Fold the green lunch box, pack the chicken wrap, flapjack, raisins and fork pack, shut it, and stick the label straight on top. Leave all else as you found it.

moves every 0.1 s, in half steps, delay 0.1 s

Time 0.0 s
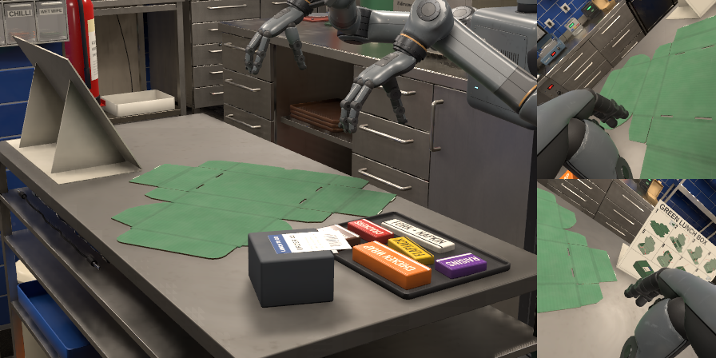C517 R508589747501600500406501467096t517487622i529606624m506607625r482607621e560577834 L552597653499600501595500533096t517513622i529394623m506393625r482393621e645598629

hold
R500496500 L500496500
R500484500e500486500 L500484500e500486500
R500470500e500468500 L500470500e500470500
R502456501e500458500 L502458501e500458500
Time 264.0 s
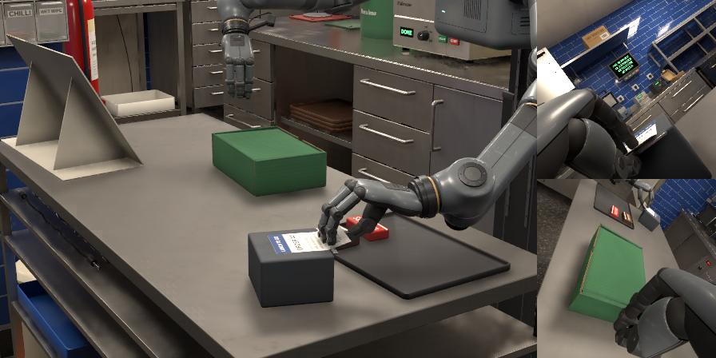C517 R488604750500600500506500400000t516541623i524552625m506551624r487551621e548557834 L525619559432572487571570513006t517467624i524444625m506445626r487446621e628571628

Rt500501499 Lt501488497i500505498m500504498r500504500
Rm500499499 Lt502478493i499510495m500507497r500503499
Ri500499499 Lt503475490i499514493m500509495r500506497
Lt503481492i499514493m500509495r501508496
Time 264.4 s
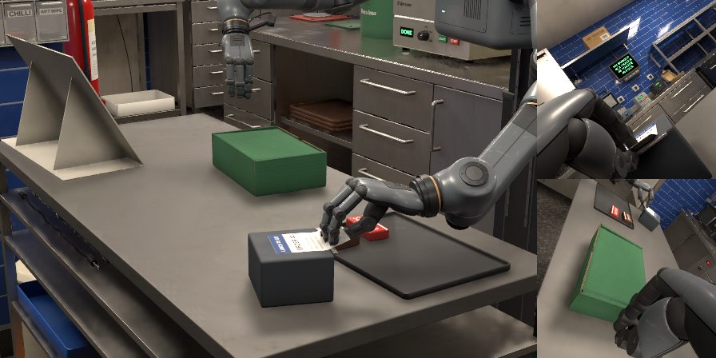C517 R489604750500600500506500400000t516540622i524551625m506550624r487551621e548557834 L525619559431572487570570513000t517460622i524446624m506446625r487448622e629571628

Lm500510495
Li499514494r501507497
Ri500498500
Rt501502500
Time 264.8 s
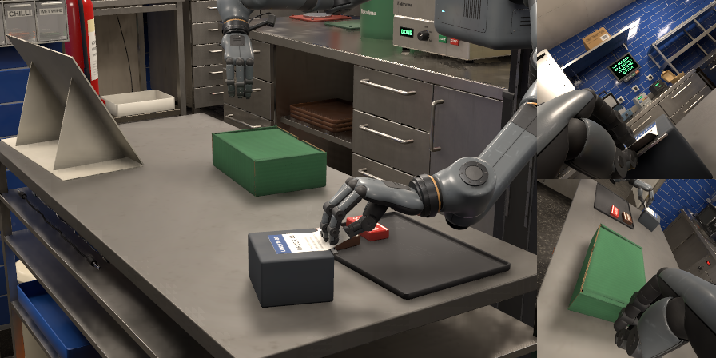C517 R488604750500600500506500400000t516540622i524552624m506550624r487551621e548557834 L525618559431571487570570512000t517460622i524447624m506446624r487448621e629571628

hold
Rt501503500i500498499 L511504500
Ri500498499 L524502504
L539498506
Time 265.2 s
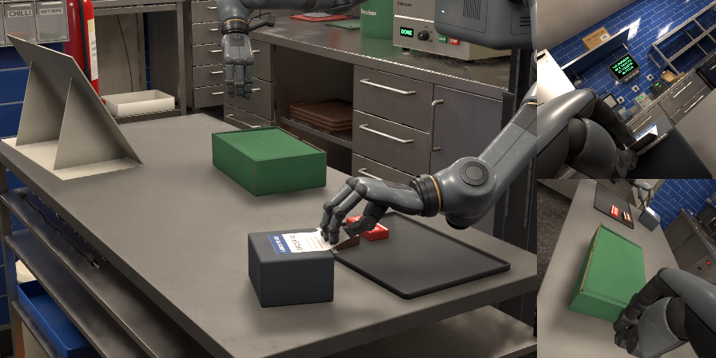C517 R488605750501600500506500400000t516540623i524551625m506550624r487551621e548557834 L525618559431571487570570512000t516460622i524447624m506446625r487448622e629571628

L553492508r501508496
R506494501 L560486509t503480491i499513494m500508496r500505498
L553480508
R501500498 L539476506t503481492i499514494m500509496
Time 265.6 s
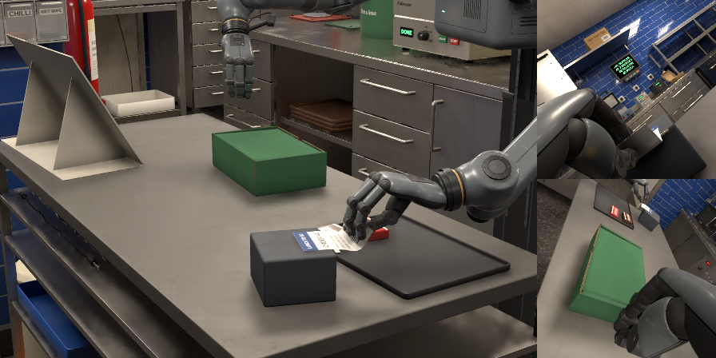C517 R489604750500600500506500400000t516540623i524551625m506550624r487551621e548557834 L536616560432572487571570513000t516458621i524447624m506447625r487454619e641570627

R497504501 L532468507
R498502505 L535456511
L542448514502502501500
L537450525
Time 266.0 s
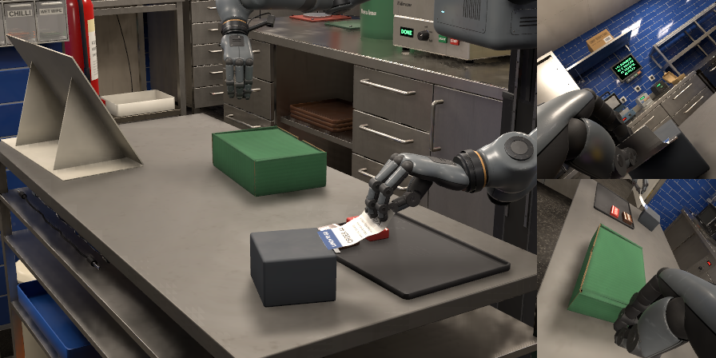C517 R488604750501600500507500400000t516540623i524551625m506550624r487551621e548557834 L544608562432572487571569513000t516458621i524447624m506446625r487453619e654566626

L519462541501500498500
L492476562501496498500
R496502498 L471486586501494498500
L462490601501494498500
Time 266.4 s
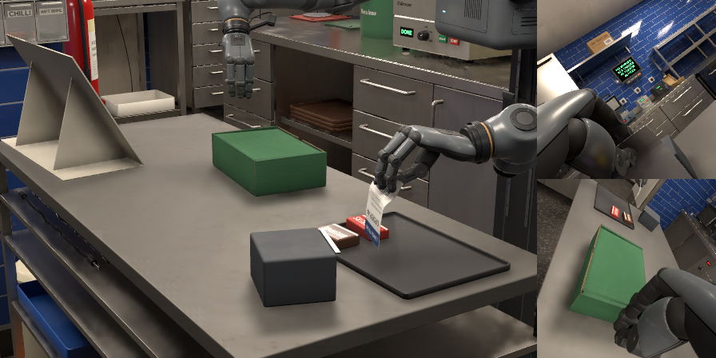C517 R489604750500600500506500400000t516540623i524551625m506550624r487551621e548556834 L546601572433573487571569515000t516458621i524447624m506447625r487453619e666563628

R500500500 L460488605501494498500
L458488604502494496500
L459490602502494496500
L458490604499494497500
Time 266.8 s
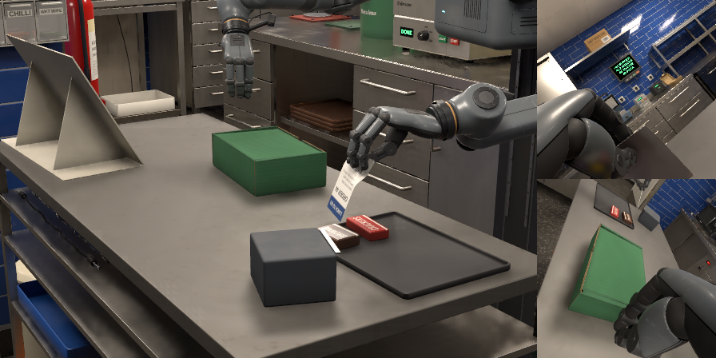C517 R489604750500600500506500400000t516540623i524551625m506550624r487551621e548557834 L537599595435574484572567519000t516458621i524447624m506447625r487453619e669573635

L456490605499494497500
L457490603502494496500e469550536
L458488604501496498500e465546535
L458490604501496498500
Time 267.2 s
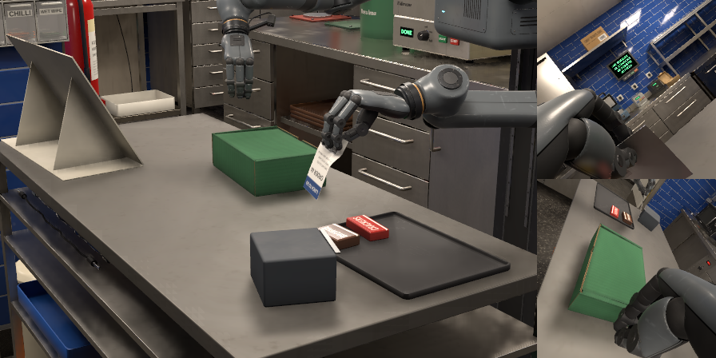C517 R488604750500600500506500400000t516540623i524551625m506550624r487551621e548557834 L528597617438576481573565523000t516458621i524447624m506447625r487453619e664585644

L459490602502494496500
L458490604502494496500
L458490604501494498500
L458490604501494498500e441534550
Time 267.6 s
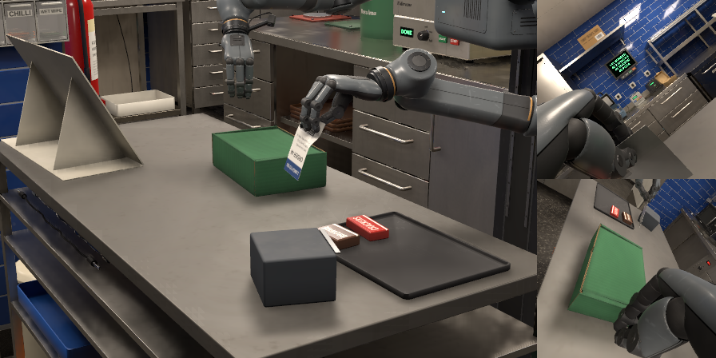C517 R488604750500600500506500400000t516540623i524551625m506550624r487551621e548557834 L519594639440577479573563526000t516458621i524447624m506447625r487453619e654595654

L461492603501494498500e440526548
L463496604501496498500
L467498605500496500500
L470502607498498504500
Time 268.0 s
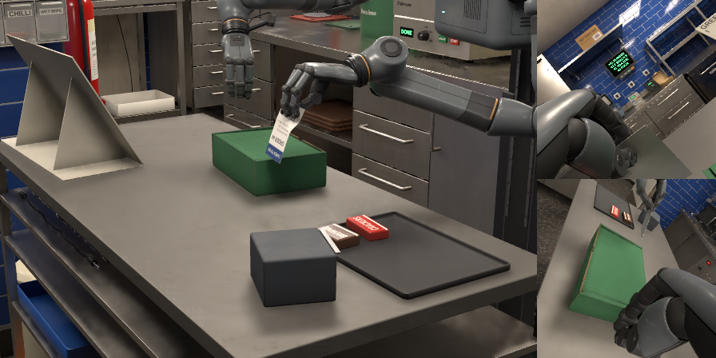C517 R488604750500600500506500400000t516540623i524551625m506550624r487551621e548557834 L511593662442578476572562530000t516458621i524447624m506447625r487453619e641602666

L474510609498500505500e467508536
L478514608498500505500m500510495e465500509
L482516606498500505500e461496498
L482516606499500508500e453492497
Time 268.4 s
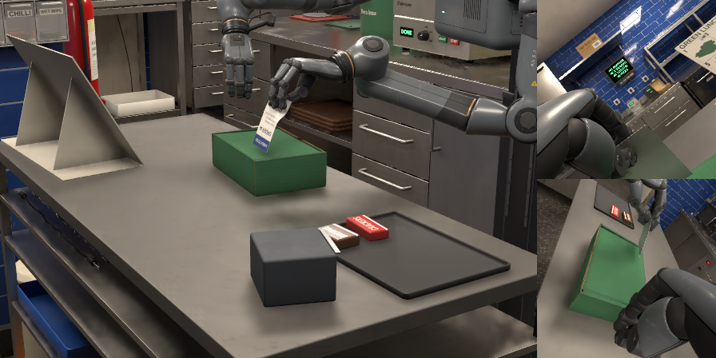C517 R488604750500600500506500400000t516540623i524551625m506550624r487551621e548557834 L506595685440576474570566529000t516458621i524447624m506447625r487453619e633604674

L481516607499502508500e441486489
L486512581498502505500e448488488
L495506535e475494493
hold
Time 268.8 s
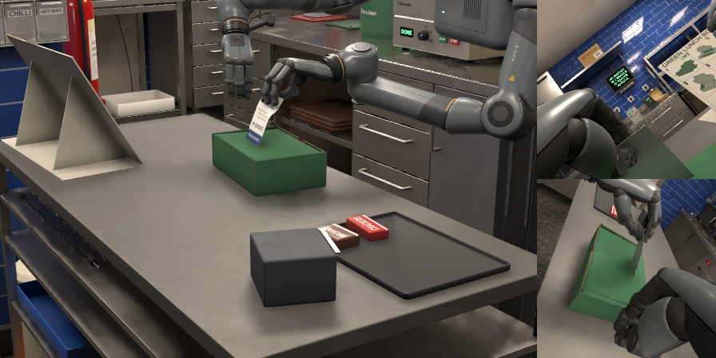C517 R488605750500600500506500400000t516540623i524551625m506550624r487551621e548557834 L502597704436572473566570528000t516458621i524447624m506447625r487453619e622601673

hold
hold
hold
L493508497495500511500
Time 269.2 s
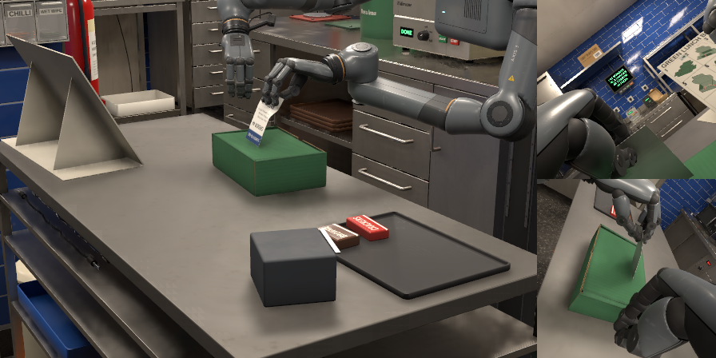C517 R489604750500600500506500400000t516540623i524551625m506550624r487551621e548557834 L503597704436572473566569528000t516458621i524447624m506447625r487453619e621601673

L489514491491498520500t504483493
L491518490490500522500
L496520494492500518500
L506524501497500512500
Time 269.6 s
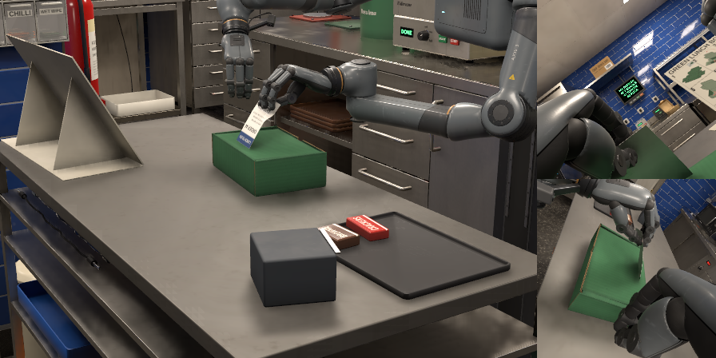C517 R488604750500600500506500400000t516540623i524551625m506550624r487551621e548557834 L501600703429563469558578524000t517458622i524447624m506447625r487453619e621601670

L516526507
L520528509500500500500
L518528508
L517528505
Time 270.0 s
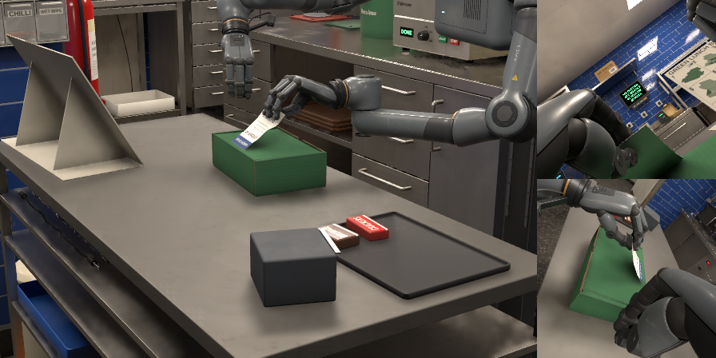C517 R488604750500600500506500400000t516540623i524551625m506550624r487551621e548557834 L503606704426559468554581523000t517458622i524447624m506447625r487453619e623601669

L515528505
L511528505
L508524506
L505514502
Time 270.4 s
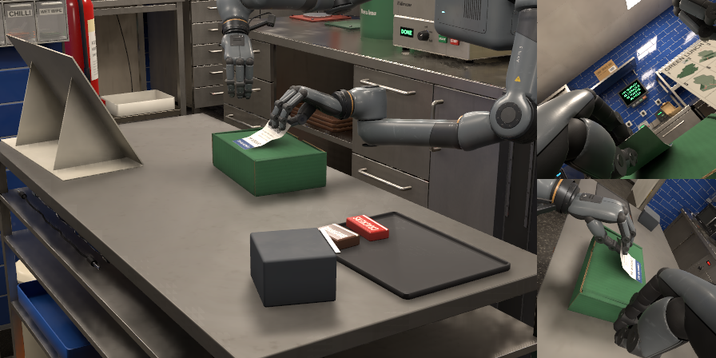C517 R488604750500600500506500400000t516540623i524551625m506550624r487551621e548557834 L506612705426559468554581523000t517458622i524447624m506447625r487453619e625601669

hold
hold
L500500500
R499500493
R491506452505494498500 L502500501t503484494i499512495m500509495
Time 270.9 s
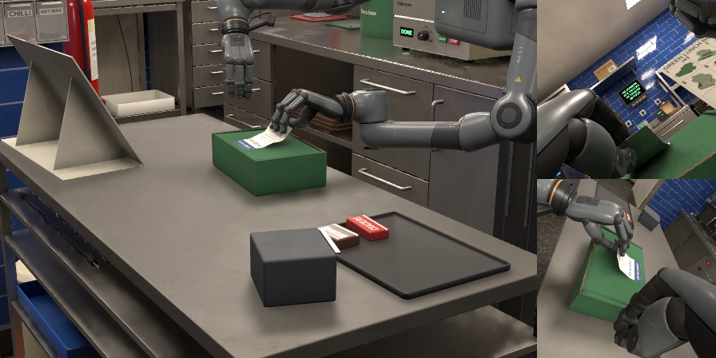C517 R488604750500600500506500400000t516540623i524551625m506550624r487551621e548557834 L507613705426559468554581523000t517458622i524447624m506447625r487453619e626602669

R482512407510486493500 L504500502t503485494i499511495
R477514383510482491500 L504500500t503486494m500508495
R479512384510484493500 L504500500
R486508408509486495500 L506500501t503487495i499510496
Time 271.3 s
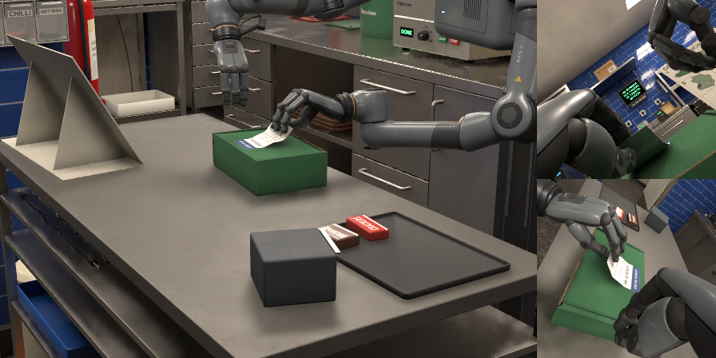C517 R485607734505600505515505401000t516540623i524551625m506550624r487551621e539558817 L507613706426559468554581523000t517458622i524447624m506447625r487453619e626602670

R492506435505490498500
R495502467503496499500 Lm500508496
R498500490
R500500500499500502500
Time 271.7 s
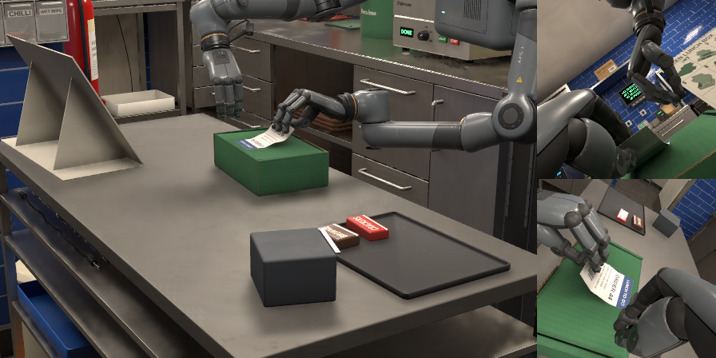C517 R483608719507599511522509403000t516540623i524551625m506550624r487551621e534556798 L508613705426559468554581523000t517459622i524447624m506447625r487453619e627602669

hold
hold
hold
hold
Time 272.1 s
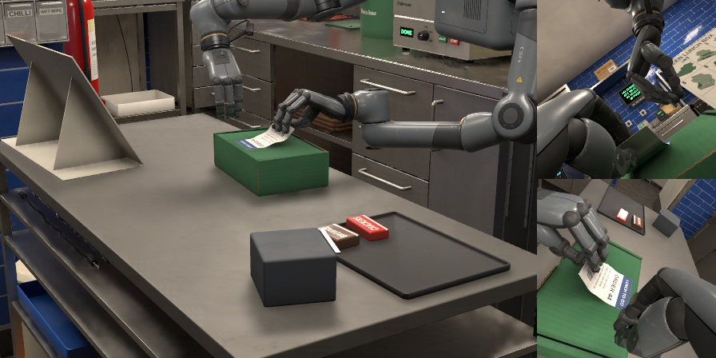C517 R483608719506599510522509403000t516540623i524551625m506550624r487551621e534557799 L508613706426559468554581523000t517459622i524447624m506447625r487453619e627602669

R512504473
R527508444e498500471
R534508428500498500500
R531508430
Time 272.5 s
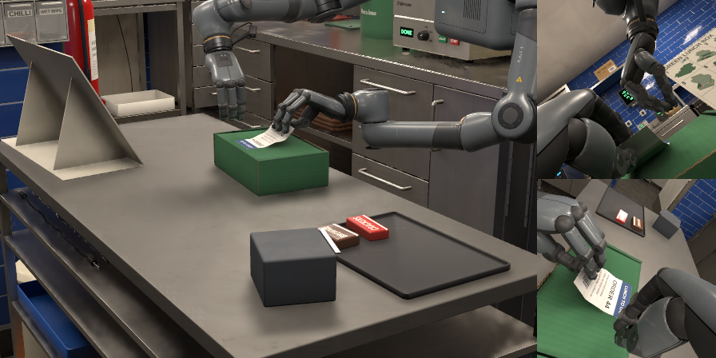C517 R486609713507599510522509403000t516540623i524551625m506550624r487551621e534557796 L508613706426559468554581523000t517459622i524447624m506447625r487453619e627602669

R528514440
R523518458
R516528479 Lt502488496
R510534493
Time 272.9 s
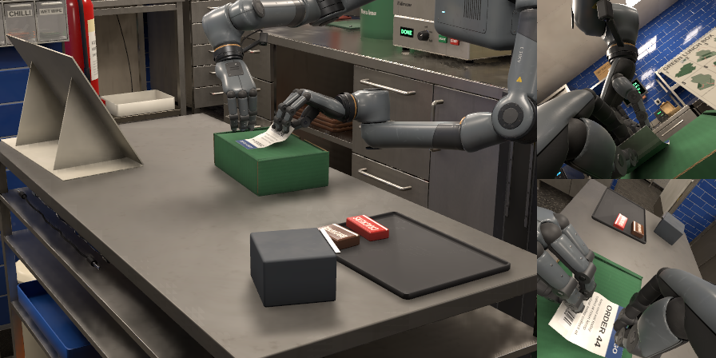C517 R491612701506599511523509403000t516540623i524551625m506550624r487551621e535558788 L508613706426559468554581523000t517459622i524447624m506447625r487453619e627602670

R504530500
R502524501
R500522500
R499522502
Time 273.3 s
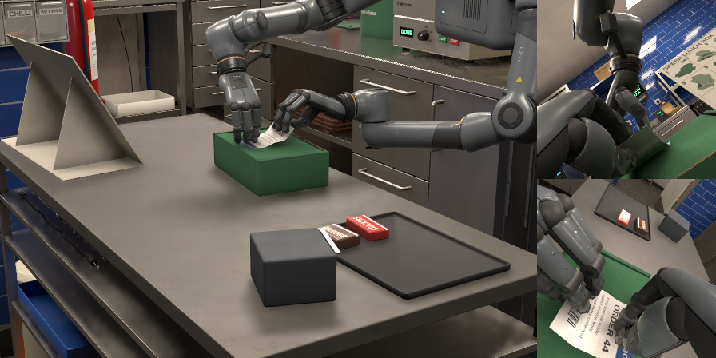C517 R493618700506599510523508403000t516540623i524551625m506550624r487551621e536560786 L508613706426559468554581523000t517459622i524447624m506447625r487453619e627602670

R498522504m500501501
R498522504
hold
Rt502511496i500496498m500500501
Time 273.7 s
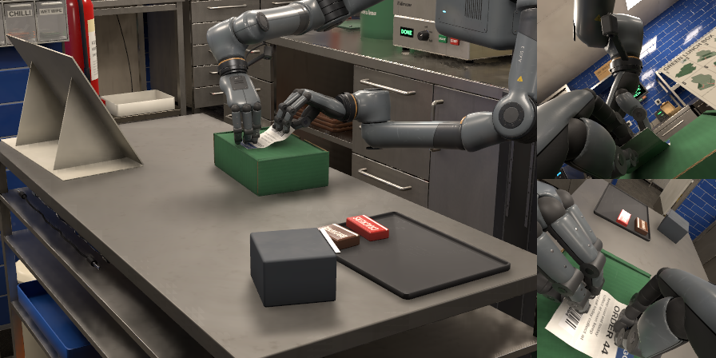C517 R493618699506599509523508403000t516539623i524549624m506548623r487551621e536561786 L508613706426559468554581523000t517459622i524447624m506447625r487453619e626602670

Rt503518493i499492496m500498499 Lt501490496i499507497m500506497
Rt503519492i499491496 Lt500497499i500502499m500502499
Rm500498499 Lt500501500i500499500m500499500
Rt503518493 Lt500501500i500499500m500499500r500498500
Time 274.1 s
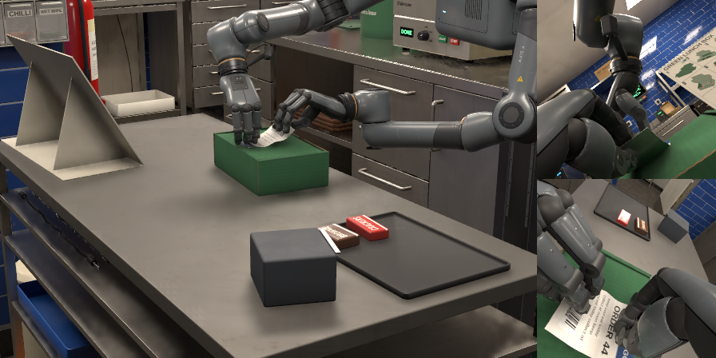C517 R493618699506599509523508403000t516541623i524549624m506548622r487550621e536561786 L508613706426559468554581523000t517459622i524447624m506447625r487453619e627602669

Lt500502500i500498500m500498500r500497500
Lt500502500i500497500m500497500r500497500
Lt500506500i501493500m500493500r499492501
Lt500513500i501490500m500489499r499486501
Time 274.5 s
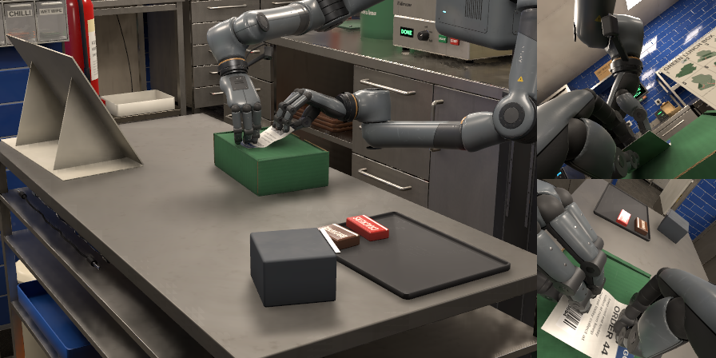C517 R493618699506599509523508403000t516541623i524549624m506548622r487550621e536561786 L508613706426559468554581523001t517462623i524445624m506444625r487451619e627602670

Lt500514500r499489501
Lt500512500m500495500r499490501
Lt499508500i500498500
hold
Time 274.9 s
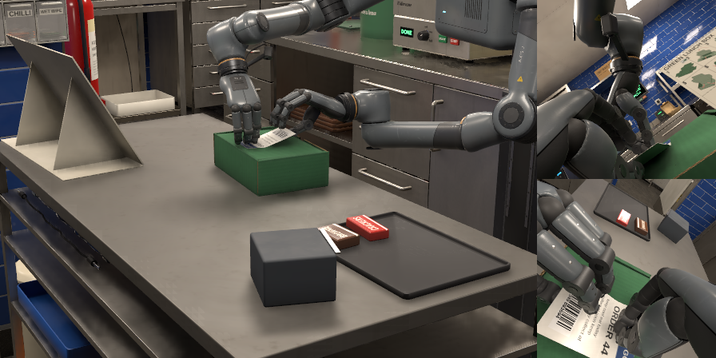C517 R493618699506599509523508403000t516541623i524549624m506548622r487550621e536561786 L508613706426559468554581523025t518476623i525435624m506434624r486437621e627602669

L501500503
L505500504t499501500
L508500506t499500501
L512498507t499499501
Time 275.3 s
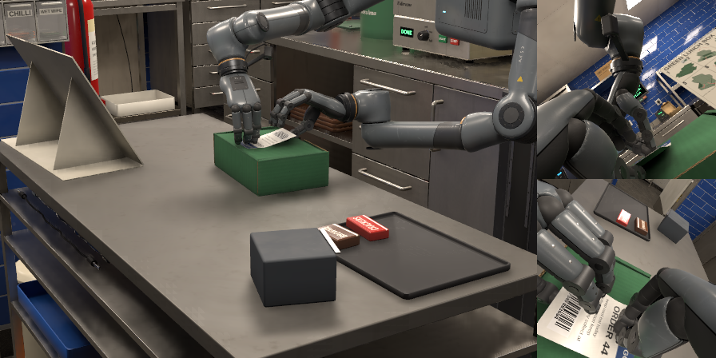C517 R493618699506599509523508403000t516541623i524549624m506548622r487550621e536561786 L508613706426559468554581523029t517479623i525434624m506434625r486434621e627602670

L514498508t499499500
L514498508t499499500
L509500504t500496500
L505502502t500495500
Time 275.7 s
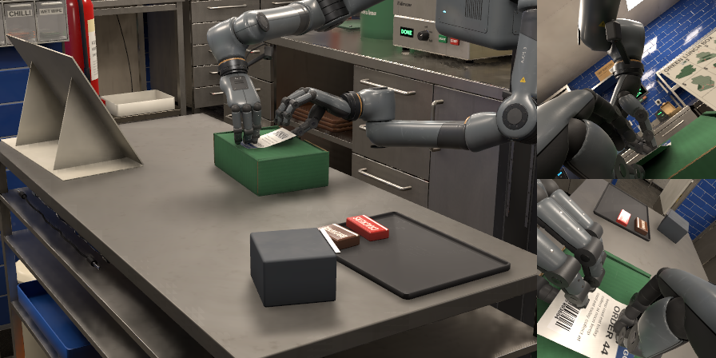C517 R493618699506599509523508403000t516541623i524549624m506548623r487550621e536561786 L511612707425559468554581523027t516477624i525434624m506434625r486434621e629602670

L505502502
L507500503
L507500505
L507500505
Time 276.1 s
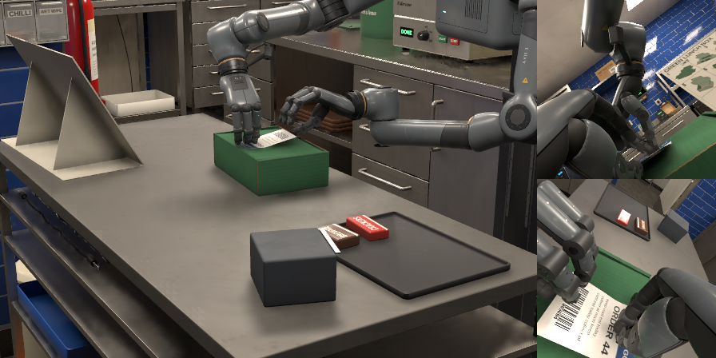C517 R493618699506599509523508403000t516541623i524549624m506548622r487550621e536561786 L513612708426559468554581523022t516473624i525434624m506434625r486434621e630602670

L505502502
Rt502510496i500496498m500500501 L505502502
Rt501501499i500501500m500502501 L505502502
Rt501500500i500502501m500503502 L503502503
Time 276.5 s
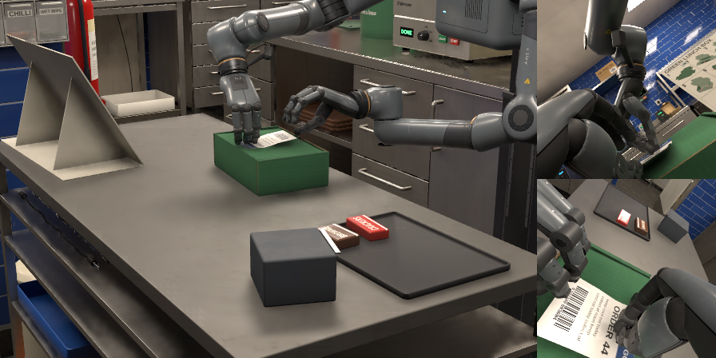C517 R493618699506599509523508403000t516541623i524549624m506548623r487550621e536561786 L516612709426559468554581523022t517472624i525434624m506434625r486434621e632602670

Rt502508497i500498499m500501501
Rt502516494i499493497m500499500
Rt503519493i499492497m500498500 L496502498
Ri499492497 L499498497
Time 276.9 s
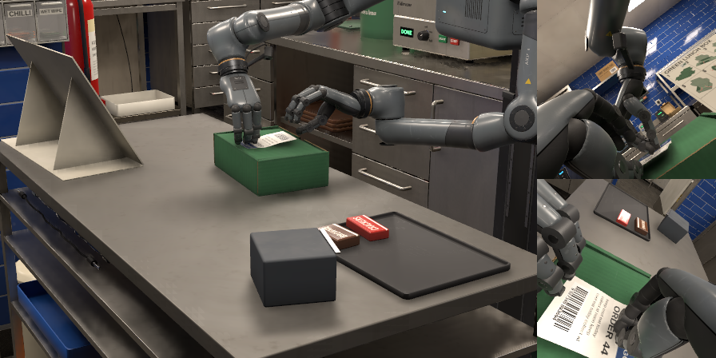C517 R493618699506599509523508403000t516541622i524549623m506548622r487550620e536561786 L517612709426559468554581523022t517472624i525434624m506434625r486434621e632603670

L518484493
R498518505i499492496m500498499 L539470482e534494473
R498508505 L546466459
R499496506 L544474436
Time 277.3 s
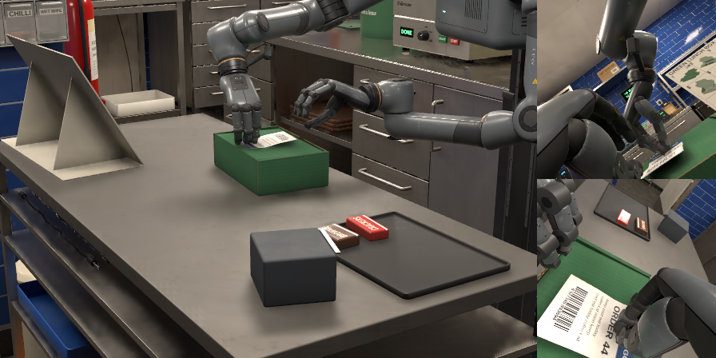C517 R493618699506599509523508403000t516541623i524549624m506548623r487550621e536561786 L523607707426559468554581523022t517472624i525434624m506434625r486434621e636602667

R507482510 L539480412501502498500
R519470513t502509496i500495498m500499500 L536480398501504494500t500503500i500497500m500497500r500497500
R540476518t501500499i500500501m500502501 L529478390504510486500t500509500i501491501m500492500r499491500e559438410
R556490522t501499500i500501500e504508556 L517478387505516478500t500514500i501486501m500487500r499486500e550418402
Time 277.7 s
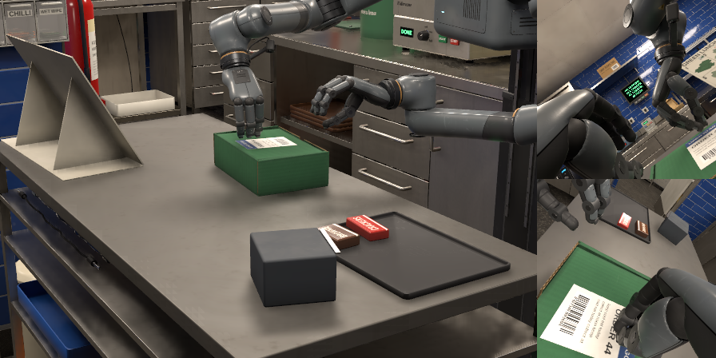C517 R494615701506599510523509403000t516542622i524550624m506549623r487551621e536561790 L530603690427561470557579523023t516473624i525434624m506433625r486433621e649596653

R555502524 L505478384508522471500i501489500e541396398
R546508520i500499499 L500478386510526467500e533376401
R529520513 L500480406508522473500e519382421
R513528506 L500486430504516480500
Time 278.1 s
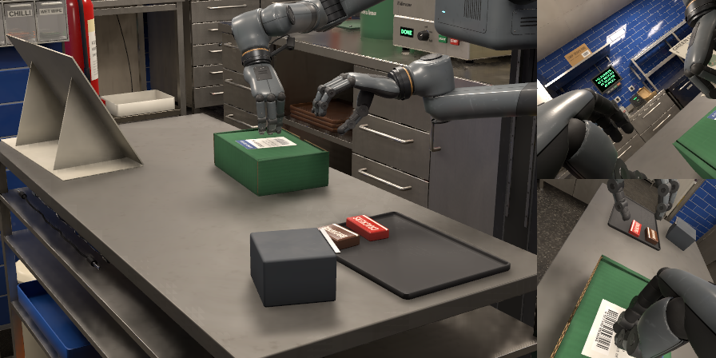C517 R507615706506599510523509403000t516539623i524549624m506551624r487551621e538563801 L532598664438578487576563515050t516486624i527420625m506420625r484420621e658574632

R504530502 L499494462503508488500
R500524500m500499500
R498516504i500502500
Ri500502500
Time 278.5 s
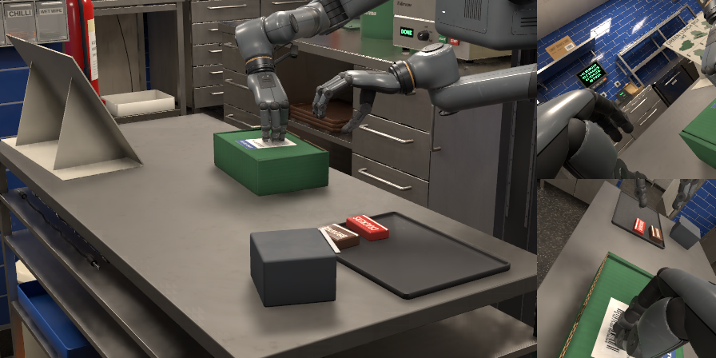C517 R508619706506599510523508403000t516538623i524549624m506549623r487550620e539565802 L533597657443582492581557512050t516487624i527420625m506420625r484420621e660560624

Ri500502500
L498502499
Rt501510497i500498499m500500501
Rt502517494i500494497m500498500
Rt503519492i499493496m500497499
R496514505i499493496
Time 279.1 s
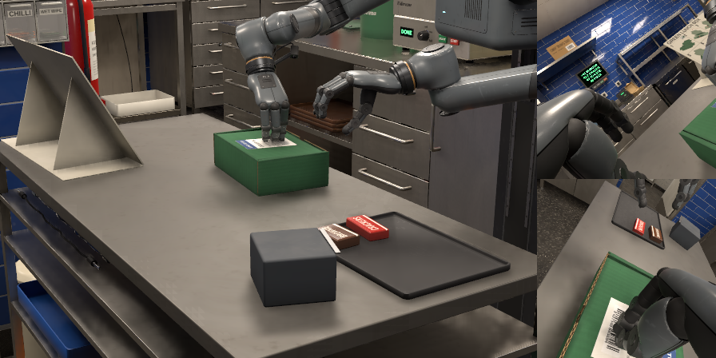C517 R508619706506599509523508403000t515539623i524548624m506548623r487549620e539565802 L533597657443582492581557512050t516487624i527420625m506420625r484420621e660561625

Rt504518493i499493496
Ri499493496
Ri499493496
Ri499493496 L494502499
Ri499493496
Ri499493496
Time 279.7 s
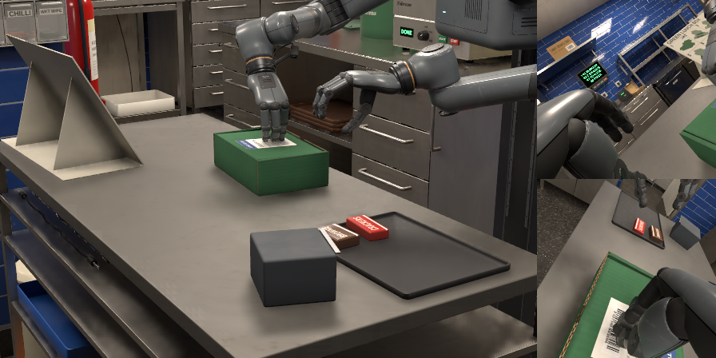C517 R508619706506599510523508403000t515540622i524547624m506548622r487549620e539565802 L533597657443582492581557512050t516487624i527420625m506420625r484420621e660561625

Ri499493496
Ri499493496
Ri499493496
R498498505i499493496 L496502500
R498470505i499493496
R494448515i499493496
R488442536496502500500i499493496
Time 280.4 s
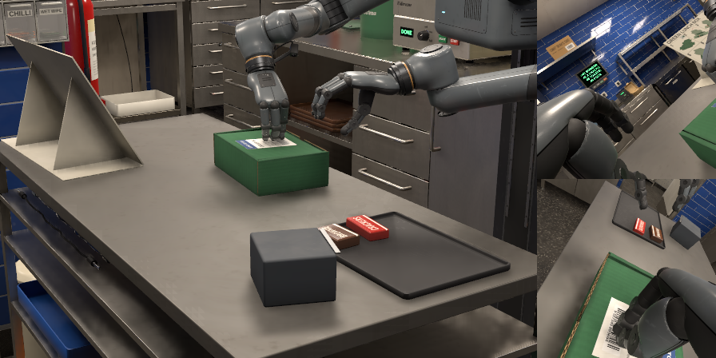C517 R508617706506599510523509403000t515541622i524547624m506549623r487551621e538564802 L532597657443582492581557512050t516487624i527420625m506420625r484420621e659561625

R482452566490506502500i499493496
R474464593486508502500i499493496
R469474609484510502500i499493496
R465476614484510502500i499493496
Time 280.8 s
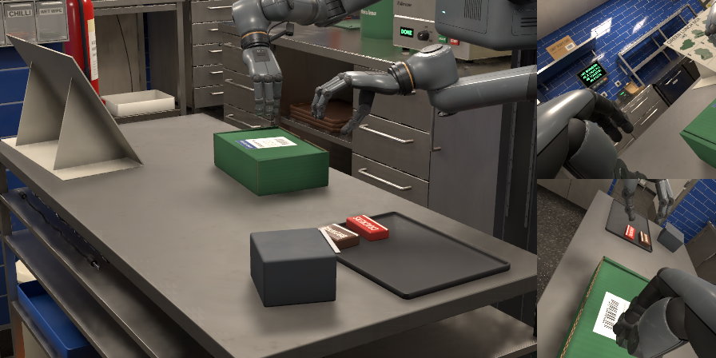C517 R504606719505600504519503402000t515541622i524547624m506549623r487551621e540562816 L532597657443582492581557512050t516487624i527420625m506420625r484420621e659561625

R466476612486510502500t503511497i500497498m500499500e540478588
R469474611486510502500t502502500i500502500m500501501
R469474609484512502500t502502500i500503501m500501501
R469476611484512502500t501502499i500503500
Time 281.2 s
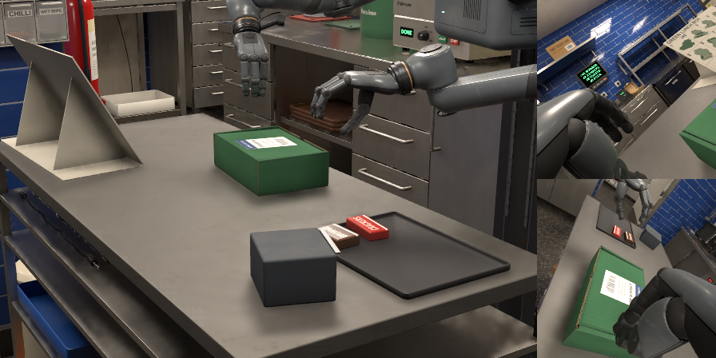C517 R497602740503600493513493401000t515540623i524547624m506549624r487551621e549558835 L532597657443582492581557512050t516487624i527420625m506420625r484420621e659561625

R475482587488508501500i500502500
R488492543
Ri500502500
Ri500502500
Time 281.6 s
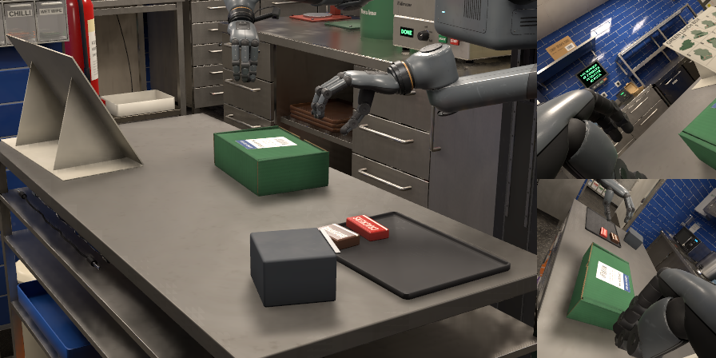C517 R491597760500598482506483402000t515539623i524549624m506550624r487551621e557555845 L532597658443582492581557512050t516487624i527420625m506420625r484420621e659561625

Ri500502500
Ri500502500
hold
hold
